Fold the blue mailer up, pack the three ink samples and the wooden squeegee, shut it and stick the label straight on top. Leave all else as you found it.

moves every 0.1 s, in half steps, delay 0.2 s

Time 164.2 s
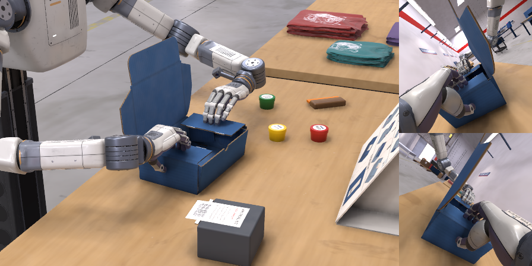C524 R479672608530581550540441570052t515514624i521580625m504583625r488577621l472578609e379652575 L507674658467581451539558571050t515485624i521420625m504420625r487420622l473418609e484641758

R501510504500500502500t501506499m500496499 L498524486544510496500
R497498496510500497500 L501514492530508500500
R494488489517500492500e491504505
R492476483522500487500t501504500
R492476485519498489500t500503500l500498500
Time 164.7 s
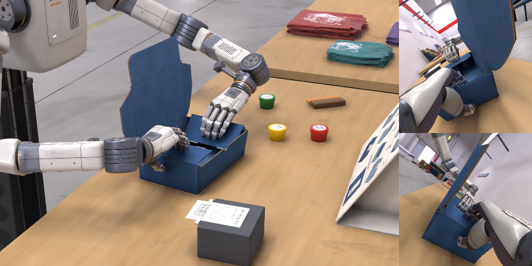C524 R479671607532577555539437567047t515517624i521579625m504580625r488576621l472577609e377653576 L506679657468592478546536582050t515485624i521420625m504421625r487420622l473418609e490635751

R497498496502498502500m500499500
R507518507484496516500l500498500 Lm500501501
R510530513473496524500
R510532513469494526500t500499500l500499500
R511528511470492534500
